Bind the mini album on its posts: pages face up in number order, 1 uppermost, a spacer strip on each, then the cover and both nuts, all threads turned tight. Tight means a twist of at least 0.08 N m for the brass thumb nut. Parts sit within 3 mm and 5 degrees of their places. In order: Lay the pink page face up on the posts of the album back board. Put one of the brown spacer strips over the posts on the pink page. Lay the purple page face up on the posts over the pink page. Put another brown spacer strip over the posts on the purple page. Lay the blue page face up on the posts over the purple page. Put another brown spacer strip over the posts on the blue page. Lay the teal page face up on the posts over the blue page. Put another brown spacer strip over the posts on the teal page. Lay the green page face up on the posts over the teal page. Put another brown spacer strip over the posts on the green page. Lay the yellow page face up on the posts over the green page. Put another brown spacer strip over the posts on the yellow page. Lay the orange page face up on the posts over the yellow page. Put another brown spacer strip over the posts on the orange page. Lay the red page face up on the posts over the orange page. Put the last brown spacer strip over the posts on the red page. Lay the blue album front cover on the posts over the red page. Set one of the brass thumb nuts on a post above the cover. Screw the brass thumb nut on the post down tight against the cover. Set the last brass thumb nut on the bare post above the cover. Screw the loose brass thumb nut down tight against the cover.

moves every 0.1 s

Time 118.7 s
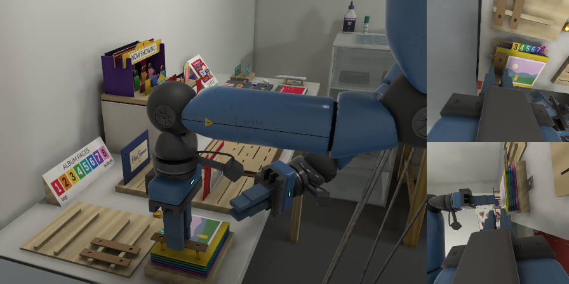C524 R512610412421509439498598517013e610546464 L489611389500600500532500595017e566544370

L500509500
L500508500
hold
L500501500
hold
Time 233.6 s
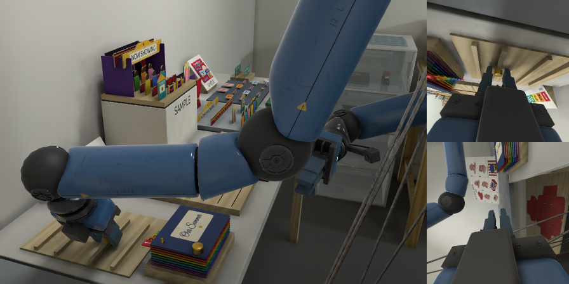C524 R544601419448517416501598520013e646556460 L455624409515587546405500532025e523559376

L500500500484500505500
L500500500484500506500
L500501499484500506500
L500500499484500505500
L500500500485500505500
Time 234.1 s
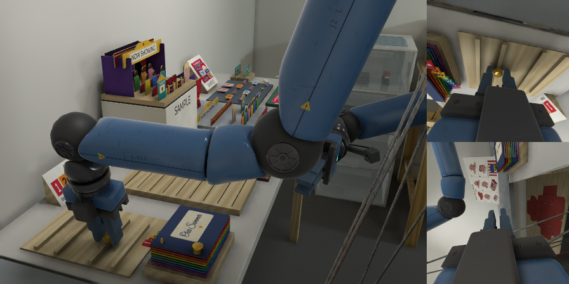C524 R544601419448517416501598520013e646556460 L454624409506598517405500532025e528560379

L500500500485500505500
L500500499485500505500
L500500500491500503500
L500500500497500501500
hold
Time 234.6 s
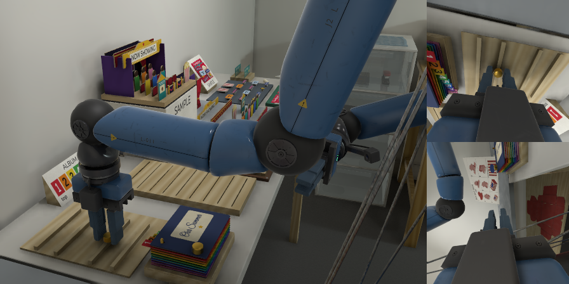C524 R544601419448517416501598520013e646556460 L454624409500600500405500531025e529560382

hold
L500500500500500500475
hold
hold
hold
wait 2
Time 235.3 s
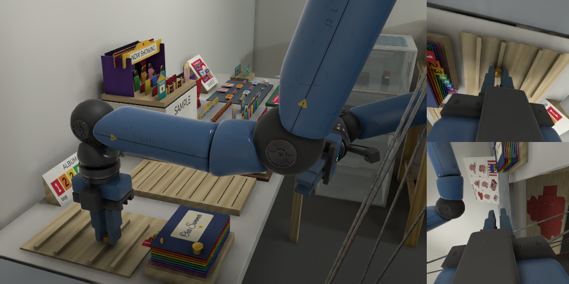C524 R544601419448517416501598520013e646556460 L454624409500600500405500531017e529560382

L500492500500497500500
L500482500500493500500
L501472500500489500500
L502465499500485500500
L506466496500482500500
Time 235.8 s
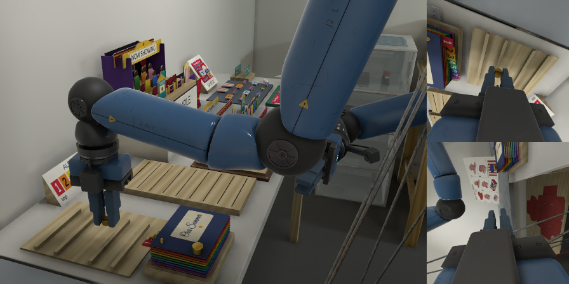C524 R544601419448517416501598520013e646556460 L455613409500600500401500515017e530560382

L511472492500482500500
L518480487500482500500
L524487483500482499500
L528493481500483499500
L531496479500483500500
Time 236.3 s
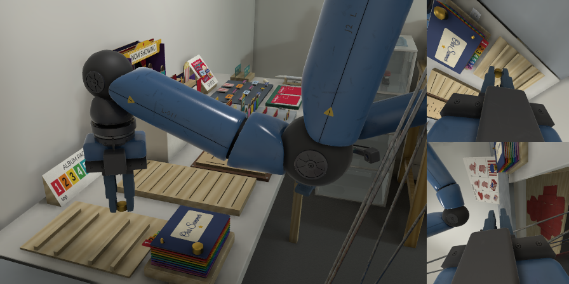C524 R544601419448517416501598520013e646556460 L466603401500600500402500481017e539563378

L533499477500482500500
L533501477500482500500
L529504480500484500500
L523506484499486500500
L512506491499491500500
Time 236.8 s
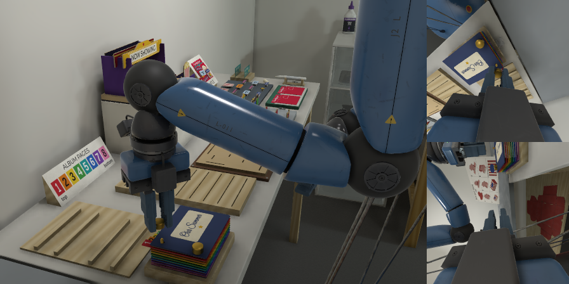C524 R544601419448517416501598520013e646556460 L482604390499600500413500451017e558563372

L503506498500496499500
hold
hold
hold
hold
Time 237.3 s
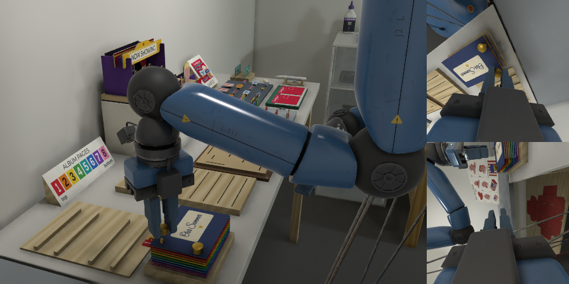C524 R544601419448517416501598520013e646556460 L483605390500600500415500447017e559563372

L499501502
L498504504
L498507504
L498509503
L499509502
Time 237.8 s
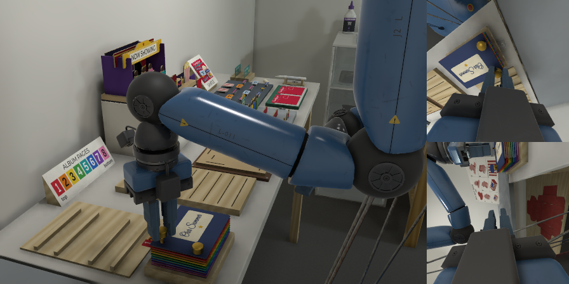C524 R544601419448517416501598520013e646556460 L482608391500600500415500448017e558563372

L500508500
L501506499
L500504500
hold
hold
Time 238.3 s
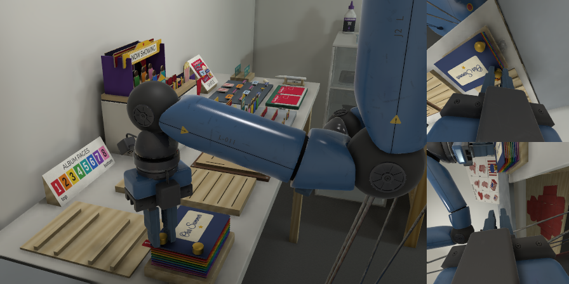C524 R544601419448517416501598520013e646556460 L482611391500600500415500448017e558563372

L500501500500522501500
L500501500500545501500
L500501500500552500500
L500501500500553500500
L500501500500553500500
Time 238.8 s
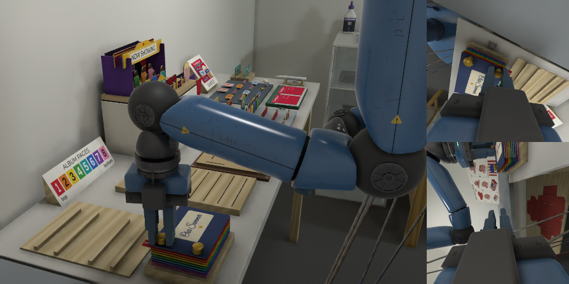C524 R544601419448517416501598520013e646556460 L482611391500600500402500518017e559563372

L500501500500554500500
L500501500500554500500
L500500500500553500500
L500500500500553500500
L499500500500553500500
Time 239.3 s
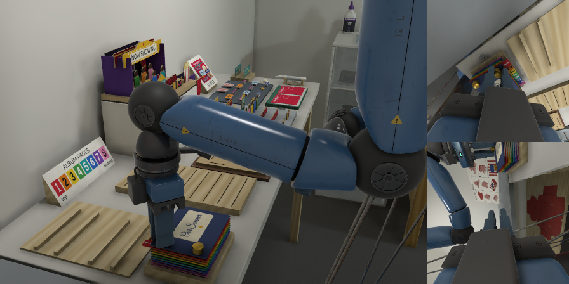C524 R544601419448517416501598520013e646556460 L482611391500600500464500593017e559563372

L499500500500553500500
L500500500500553500500
L500500500500553500500
L500500500500553500500
L500500501500553500500
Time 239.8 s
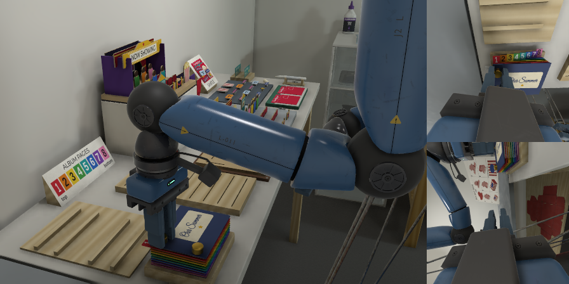C524 R544601419448517416501598520013e646556460 L482611391500600500560500580017e559563372

L500500501500553500500
L500500500500553500500
L500500500500553500500
L500500500500553500500
L500500500500553500500
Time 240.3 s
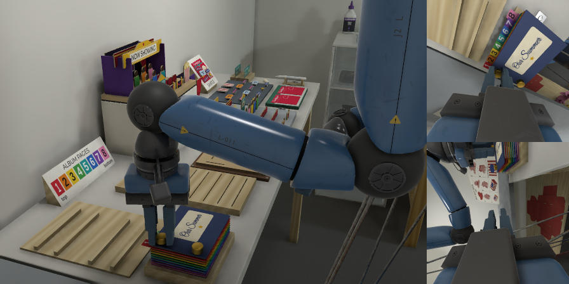C524 R544601419448517416501598520013e646556460 L482611391500600500600500490017e558563372

L500500500500553500500
L500500500500553500500
L500500500500553500500
L501500500500553500500
L501500500500553500500
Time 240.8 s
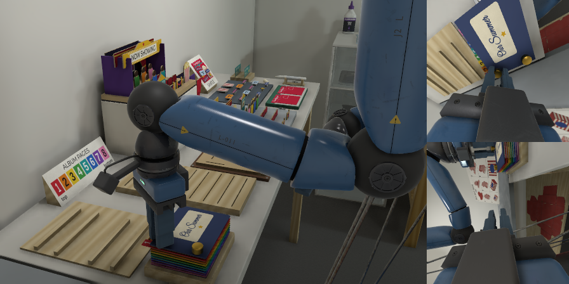C524 R544601419448517416501598520013e646556460 L482611391500600500544500410017e559563372

L501500500500549500500
L500500500500530500500
L500500500500510500500
hold
hold
L500500500500500500510
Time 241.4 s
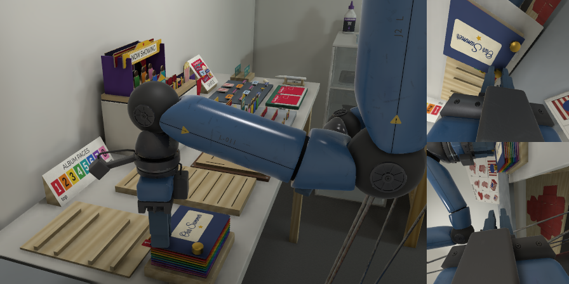C524 R544601419448517416501598520013e646556460 L482611391500600500498500400017e559563372

L500500500500500500508
hold
hold
L500500500500488500500
L500500500500466500500
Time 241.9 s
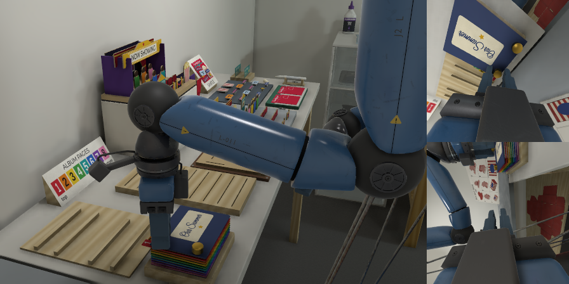C524 R544601419448517416501598520013e646556460 L482611391500600500513500401025e559563372

L500499500500451500500
L500499500500447500500
L500500500500447500500
L500500500500447500500
L500500500500447500500
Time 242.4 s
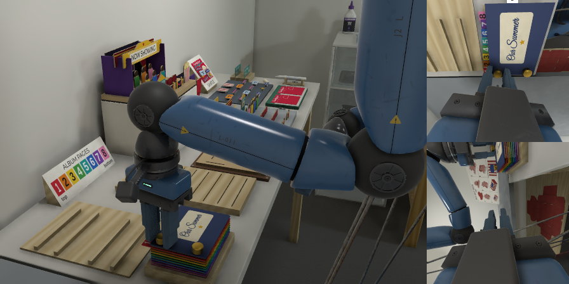C524 R544601419448517416501598520013e646556460 L482611391500600500591500459025e559563372

L500500500500446500500
L501500500500446500500
L501499500500447500500
L500499500500447500500
L500500500500447500500
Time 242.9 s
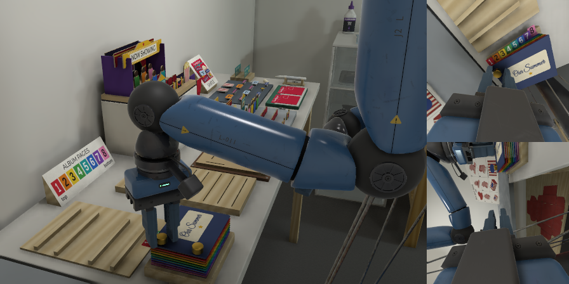C524 R544601419448517416501598520013e646556460 L482611391500600500582500557025e559563372

L500500500500446500500
L500500500500446500500
L500500500501447500500
L500500500501447500500
L500499500500446500500
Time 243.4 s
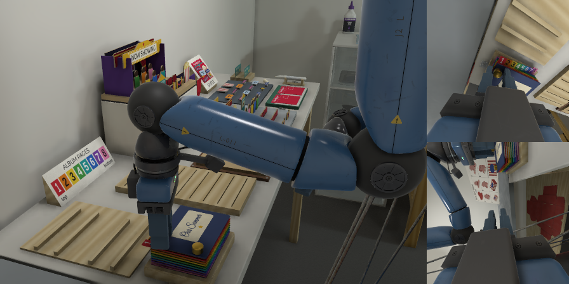C524 R544601419448517416501598520013e646556460 L482611391500600500494500600025e559563372

L500499500500446499500
L500500500500447500500
L500500500500447500500
L500499500500447500500
L500499500500446500500
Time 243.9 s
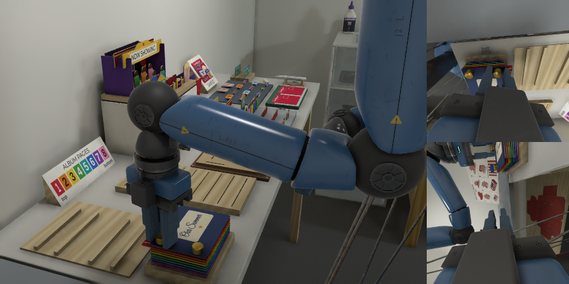C524 R544601419448517416501598520013e646556460 L482611391500600500411500546025e559563372

L500500500500446500500
L500500500500447500500
L500500500500447500500
L500500500500446500500
L500500500500446500500
